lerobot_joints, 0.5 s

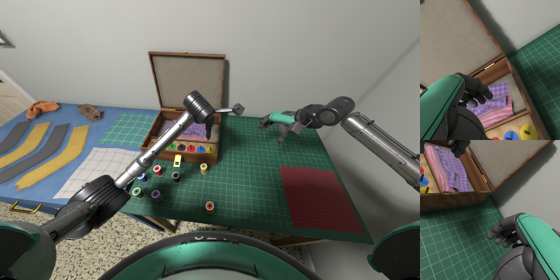R joints 16 60 -18 120 60 -63 6, 453 -230 190, 4 3 -100, 86 50 5, 67, tips 15 6 124, 21 87 125, 4 88 126, -13 89 122, -27 86 110. L joints 36 12 -45 108 6 -94 48, 488 5 192, 4 -3 -100, -100 0 -4, 66, tips 15 -7 125, 21 -88 126, 4 -88 125, -12 -89 122, -28 -90 109. Torso joints 342. Base. Head 0 48. Camera 95 0 594, 64 0 -77, 0 -100 0
{"right_j1.pos": 16.2, "right_j2.pos": 59.8, "right_j3.pos": -18.2, "right_j4.pos": 120.3, "right_j5.pos": 59.6, "right_j6.pos": -63.1, "right_j7.pos": 6.1, "right_grip.pos": 69, "right_thumb_x.pos": 15.0, "right_thumb_y.pos": 5.9, "right_thumb_z.pos": 124.5, "right_index_x.pos": 21.0, "right_index_y.pos": 87.4, "right_index_z.pos": 125.4, "right_middle_x.pos": 4.0, "right_middle_y.pos": 87.8, "right_middle_z.pos": 125.6, "right_ring_x.pos": -12.5, "right_ring_y.pos": 88.5, "right_ring_z.pos": 121.8, "right_little_x.pos": -26.7, "right_little_y.pos": 86.4, "right_little_z.pos": 109.9, "left_j1.pos": 36.2, "left_j2.pos": 12.5, "left_j3.pos": -45.1, "left_j4.pos": 108.2, "left_j5.pos": 5.6, "left_j6.pos": -94.4, "left_j7.pos": 47.9, "left_grip.pos": 69, "left_thumb_x.pos": 14.9, "left_thumb_y.pos": -6.6, "left_thumb_z.pos": 124.8, "left_index_x.pos": 20.8, "left_index_y.pos": -87.9, "left_index_z.pos": 125.7, "left_middle_x.pos": 4.0, "left_middle_y.pos": -88.0, "left_middle_z.pos": 125.3, "left_ring_x.pos": -12.4, "left_ring_y.pos": -88.6, "left_ring_z.pos": 121.6, "left_little_x.pos": -27.7, "left_little_y.pos": -90.2, "left_little_z.pos": 108.8, "t1.pos": 342.0, "forward.pos": 0.0, "left.pos": 0.0, "turn_left.pos": 0.0, "pan.pos": 0.0, "tilt.pos": 48.1}

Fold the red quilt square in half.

{"right_j1.pos": 13.1, "right_j2.pos": 60.6, "right_j3.pos": -17.9, "right_j4.pos": 116.4, "right_j5.pos": 62.7, "right_j6.pos": -58.8, "right_j7.pos": -0.4, "right_grip.pos": 70, "right_thumb_x.pos": 15.1, "right_thumb_y.pos": 5.5, "right_thumb_z.pos": 124.5, "right_index_x.pos": 21.0, "right_index_y.pos": 88.3, "right_index_z.pos": 125.9, "right_middle_x.pos": 3.9, "right_middle_y.pos": 87.6, "right_middle_z.pos": 125.6, "right_ring_x.pos": -12.6, "right_ring_y.pos": 88.3, "right_ring_z.pos": 121.8, "right_little_x.pos": -27.6, "right_little_y.pos": 90.0, "right_little_z.pos": 108.6, "left_j1.pos": 37.6, "left_j2.pos": 8.5, "left_j3.pos": -57.5, "left_j4.pos": 107.2, "left_j5.pos": 1.9, "left_j6.pos": -100.1, "left_j7.pos": 62.4, "left_grip.pos": 69, "left_thumb_x.pos": 15.0, "left_thumb_y.pos": -6.3, "left_thumb_z.pos": 124.8, "left_index_x.pos": 20.8, "left_index_y.pos": -88.1, "left_index_z.pos": 125.7, "left_middle_x.pos": 4.0, "left_middle_y.pos": -88.3, "left_middle_z.pos": 125.2, "left_ring_x.pos": -12.4, "left_ring_y.pos": -87.9, "left_ring_z.pos": 121.6, "left_little_x.pos": -27.7, "left_little_y.pos": -90.3, "left_little_z.pos": 109.3, "t1.pos": 341.5, "forward.pos": 0.0, "left.pos": 0.1, "turn_left.pos": 0.0, "pan.pos": 0.0, "tilt.pos": 48.1}
